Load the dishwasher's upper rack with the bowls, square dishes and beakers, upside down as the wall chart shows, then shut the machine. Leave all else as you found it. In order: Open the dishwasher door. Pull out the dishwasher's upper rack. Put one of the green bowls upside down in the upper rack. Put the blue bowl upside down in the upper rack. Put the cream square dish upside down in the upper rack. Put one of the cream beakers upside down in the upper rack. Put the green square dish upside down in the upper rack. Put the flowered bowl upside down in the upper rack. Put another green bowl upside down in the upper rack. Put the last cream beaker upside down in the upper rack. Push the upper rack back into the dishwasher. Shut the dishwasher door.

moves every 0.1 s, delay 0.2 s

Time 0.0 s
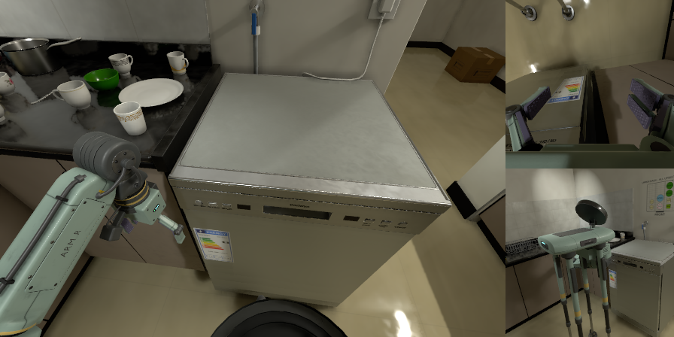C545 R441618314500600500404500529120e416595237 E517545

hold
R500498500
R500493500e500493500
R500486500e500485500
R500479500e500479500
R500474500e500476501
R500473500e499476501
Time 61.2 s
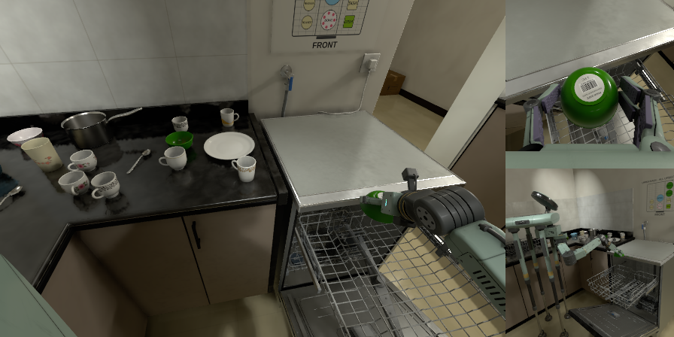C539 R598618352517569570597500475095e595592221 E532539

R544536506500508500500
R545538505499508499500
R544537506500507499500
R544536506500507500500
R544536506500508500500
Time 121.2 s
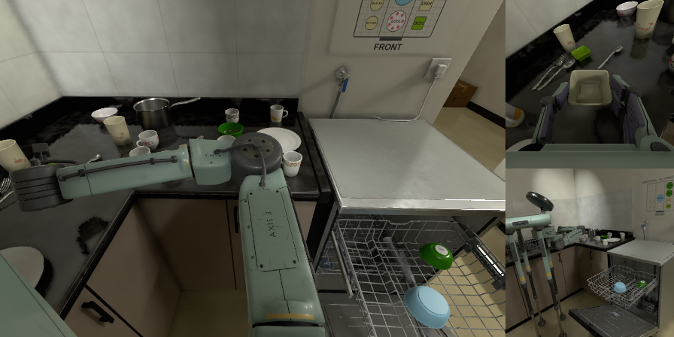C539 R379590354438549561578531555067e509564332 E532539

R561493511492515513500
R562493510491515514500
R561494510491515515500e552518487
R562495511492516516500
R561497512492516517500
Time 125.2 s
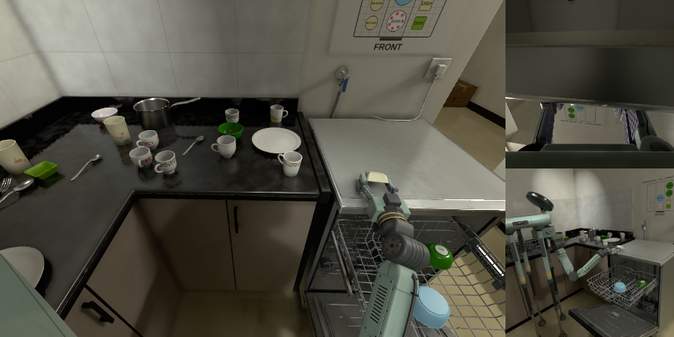C539 R596616377517503599401500517067e545661250 E532539

hold
R500500500500500500520
hold
hold
hold
hold
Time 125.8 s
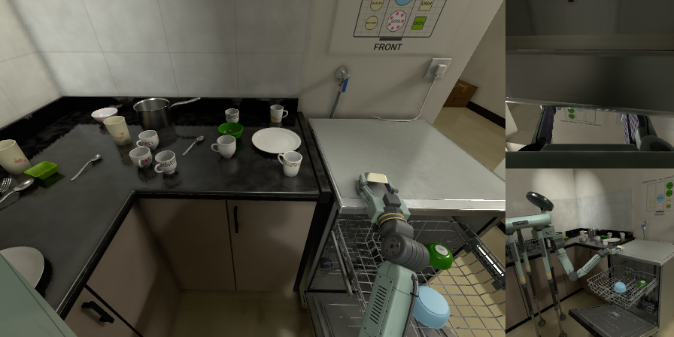C539 R596616377517503599401500517075e545661250 E532539

hold
hold
hold
hold
hold
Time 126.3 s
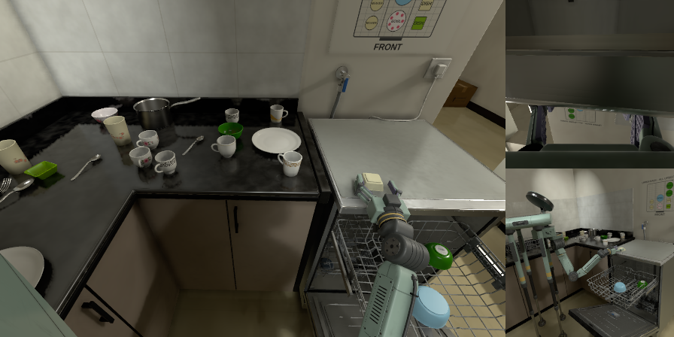C539 R596616377517503599401500517087e545661250 E532539

R500496499499499498492
R500491498497499494500
R500483497495499487500e519491497
R499477496492498479500e528485495
R499474495489495471500
R499476495486492464500
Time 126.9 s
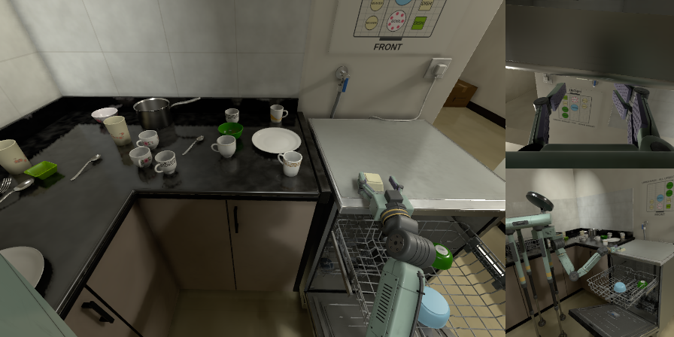C539 R596610375516508598403519514079e553657249 E532539

R499482497484490459500
R499489498484488457500
R499493499484487457500e540461488
R500494499484487456500e539457489
R500495499483486456500e536454491
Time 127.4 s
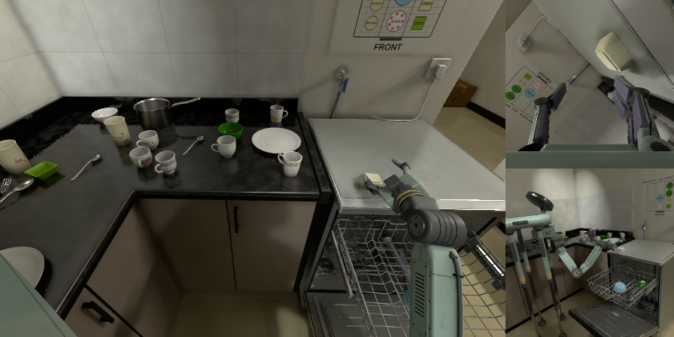C539 R596602374510526596441579485079e574640244 E532539

R500496499484486457500e531454493
R500496500484483457500
R500498500485479458500
R501500500485477461500
R500502500484474461500
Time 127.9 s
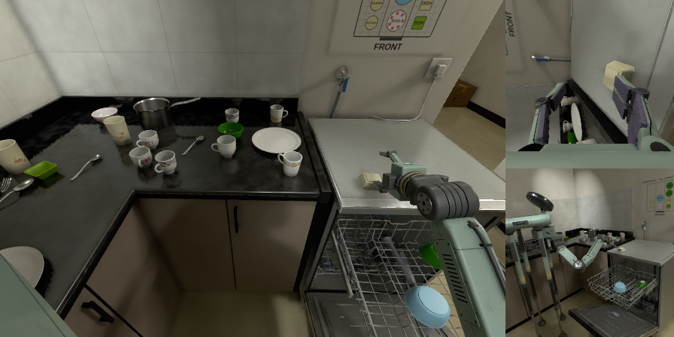C539 R596599374510547588531583453079e591615240 E532539

R500502501484473462500
R500503501484472463500
R500502500485473465500
R500502500486476467500
R500501500489480472500e503471508
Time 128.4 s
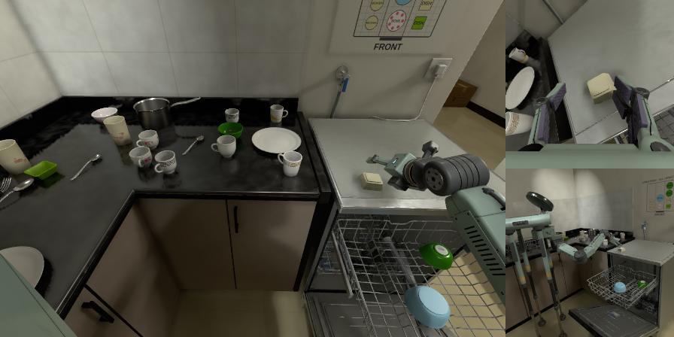C539 R596601374508563577587533464079e597593242 E532539

R500502500492486481500
R501501500496492489500
hold
R500500501500499499500
hold
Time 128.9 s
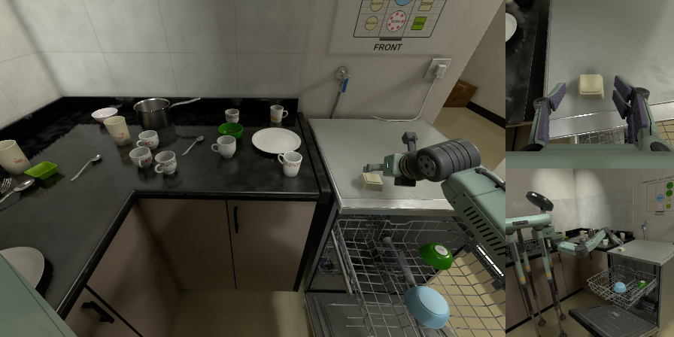C539 R596602374512569571599500484079e598584244 E532539

hold
R500504502
R501508505
R502515510500499500500
R503519513
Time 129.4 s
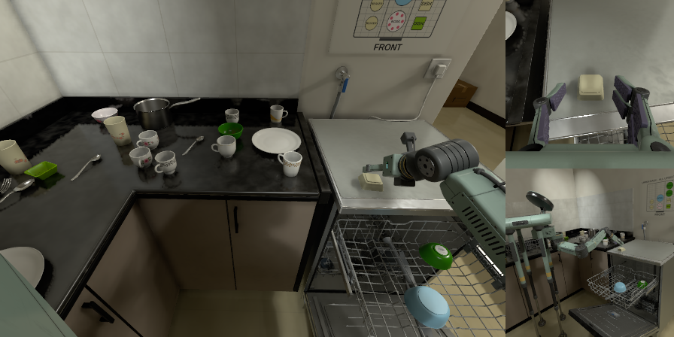C539 R596604376512569571599500484079e598585245 E532539

R503521514e499507510
R502521513500499500500
R502517510
R501513507500500500477
R501507504
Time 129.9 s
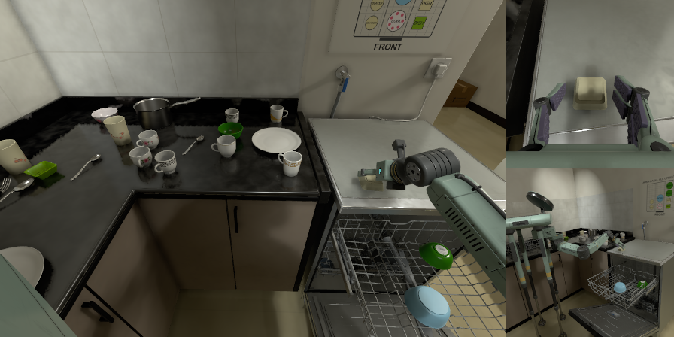C539 R597613382510569571599500486079e597589250 E532539

R501504502
hold
hold
hold
hold
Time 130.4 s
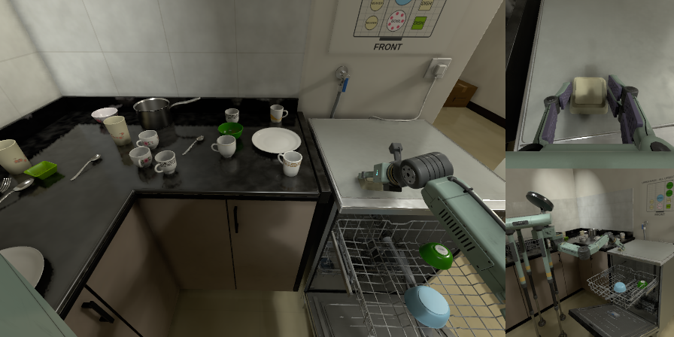C539 R598615383511569571599500485060e597590251 E532539

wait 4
R500496500
R500490500
R500484500
R500483500
R499485500
R499488500
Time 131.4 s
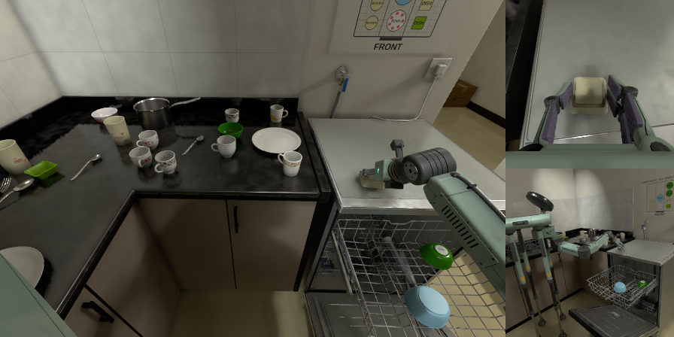C539 R598610383511569571599500485060e597587251 E532539

R500493500
hold
hold
hold
hold
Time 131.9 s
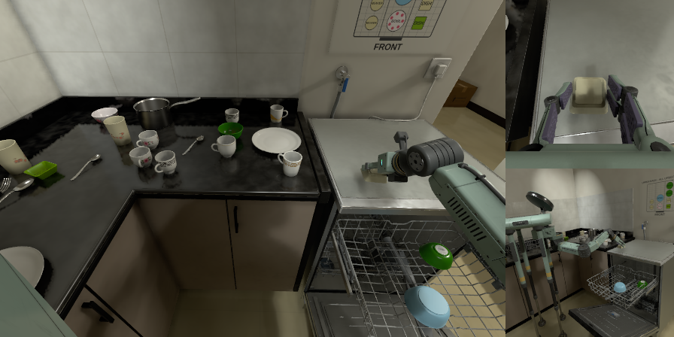C539 R598606383511569571599500485060e598586252 E532539

R503501494500502500500
R508501485500505500500
R514501473500510500500e502497474
R519502462500514500500e501498467
R523502454500516500500e499501463
R525503449500518500500e497502459
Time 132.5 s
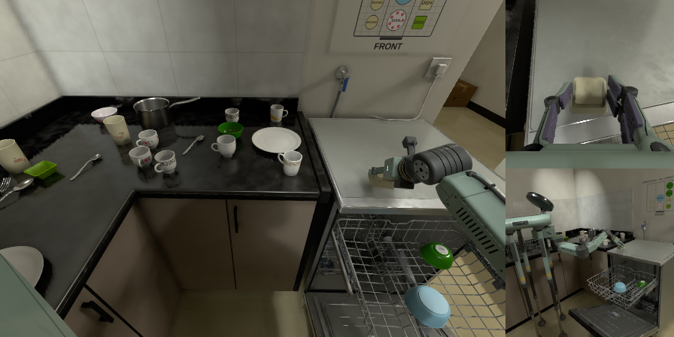C539 R603607372520569569596500472060e598585242 E532539

R526504447499519501500
R526504447499519501500
R528506449499519500500
R530510452499519500500
R533517458499520500500
